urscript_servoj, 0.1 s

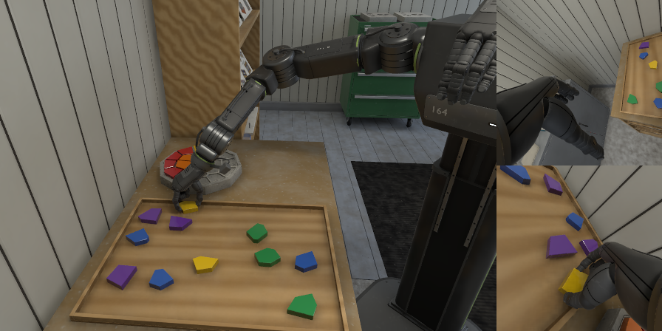R joints 62 66 -88 78 52 -36 51, 570 -474 23, -1 0 -100, 96 -30 -1, 24, tips 13 14 104, 13 65 105, 5 37 55, -8 34 49, -18 34 45. L joints 155 30 -113 121 106 -71 84, 409 43 440, 0 0 -100, -100 0 0, 81, tips 13 10 103, 18 -89 104, 3 -90 105, -11 -90 102, -24 -88 86. Torso joints 764. Base. Camera 925 204 586, -55 -66 -51, -76 65 -1
servoj([1.0903, 1.1539, -1.5408, 1.3594, 0.8996, -0.6303, 0.8979]) # right
rq_move(179) # right
set_thumb([0.013, 0.014, 0.104]) # right
set_index([0.013, 0.065, 0.105]) # right
set_middle([0.005, 0.037, 0.055]) # right
set_ring([-0.008, 0.034, 0.049]) # right
set_little([-0.018, 0.034, 0.045]) # right
servoj([2.7038, 0.5232, -1.9797, 2.1174, 1.8585, -1.2313, 1.4648]) # left
rq_move(0) # left
set_thumb([0.013, 0.010, 0.103]) # left
set_index([0.018, -0.089, 0.104]) # left
set_middle([0.003, -0.090, 0.105]) # left
set_ring([-0.011, -0.090, 0.102]) # left
set_little([-0.024, -0.088, 0.086]) # left
set_torso([0.764])
set_base([0.000, 0.000, 0.0000])

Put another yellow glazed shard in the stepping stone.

servoj([1.0953, 1.1583, -1.5395, 1.3655, 0.9039, -0.6364, 0.8937]) # right
rq_move(226) # right
set_thumb([0.014, 0.027, 0.102]) # right
set_index([0.014, 0.051, 0.103]) # right
set_middle([0.005, 0.037, 0.054]) # right
set_ring([-0.009, 0.035, 0.049]) # right
set_little([-0.018, 0.034, 0.044]) # right
set_base([0.000, 0.000, -0.0002])
